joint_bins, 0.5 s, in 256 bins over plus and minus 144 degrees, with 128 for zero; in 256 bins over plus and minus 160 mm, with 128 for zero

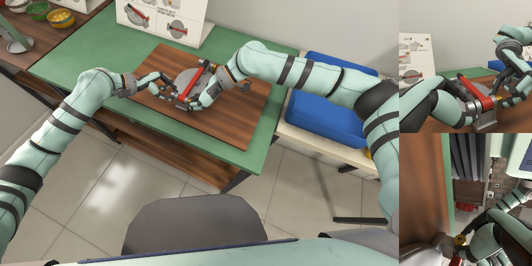R joints 66 49 -63 97 138 -60 -110, 470 -14 68, 37 62 -69, -85 52 1, 8, tips 12 24 104, 13 53 105, 6 37 57. L joints 39 38 -29 98 101 -56 24, 505 44 68, -26 -69 -67, -83 51 -20, 8, tips 13 -25 104, 13 -54 106, 6 -37 57. Torso joints 204. Base. Head -5 54. Camera 153 -6 503, 43 -5 -90, -8 -100 2

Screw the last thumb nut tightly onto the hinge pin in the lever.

133 131 122 141 97 135 143 41 127 122 129 127 133 129 128 128 128 140 132 118 123 134 116 150 44 128 134 129 127 121 129 128 128 128 128 128 128 128 128 128
